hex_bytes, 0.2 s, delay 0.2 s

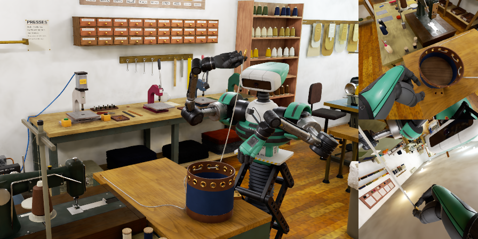R 286 157 1694, 60 -40 -69, 78 14 61, 0, tips 15 37 124, 16 57 125, 7 45 63, -10 43 56, -22 42 51. L 291 567 1518, 5 85 53, 81 -34 48, 7, tips 15 -31 124, 16 -63 125, 6 -44 74, -10 -40 66, -21 -39 60. Base. Camera 1708, 0 25 97, 100 -2 0

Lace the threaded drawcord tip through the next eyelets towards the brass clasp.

87F8237B58498C3812FFF8008008008008008008008008008008008008008008008117EA8367D17F486BEC2800800800800800800800800800800800800800800800800800800
